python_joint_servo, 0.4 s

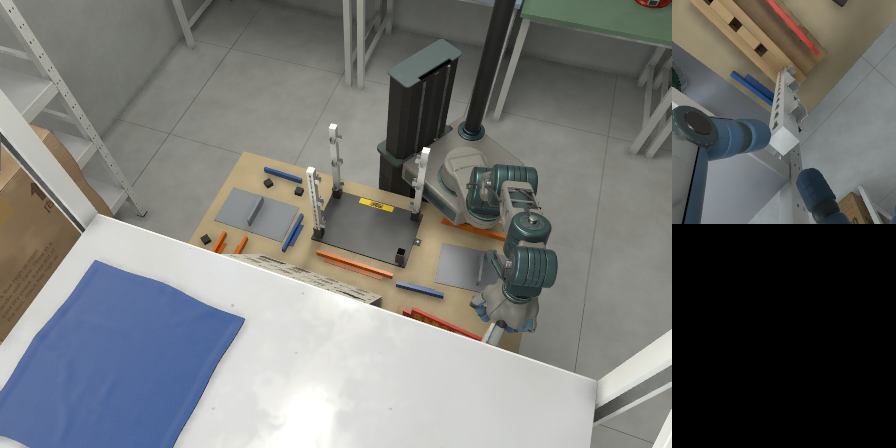R joints 28 19 28 45 -1 107 -71, 490 -384 392, 0 0 -100, 91 41 0, 34, tips 0 -26 157, 124 0 138, 0 27 157, -124 0 138. Torso joints 588. Base. Camera 626 -888 1481, -44 30 -85, 62 78 -4
arm.servo_j([0.490, 0.335, 0.482, 0.794, -0.012, 1.864, -1.235])
arm.gripper.move(0.034)
arm.move_thumb(0.000, -0.026, 0.157)
arm.move_index(0.124, 0.000, 0.138)
arm.move_middle(0.000, 0.027, 0.157)
arm.move_ring(-0.124, 0.000, 0.138)
torso.move(0.588)
base.move(0.000, 0.000, 0.000)

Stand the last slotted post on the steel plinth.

arm.servo_j([0.467, 0.366, 0.457, 0.890, 0.002, 1.792, -1.259])
arm.move_thumb(0.000, -0.027, 0.157)
arm.move_index(0.124, 0.000, 0.139)
arm.move_middle(0.000, 0.026, 0.157)
arm.move_ring(-0.124, 0.000, 0.139)
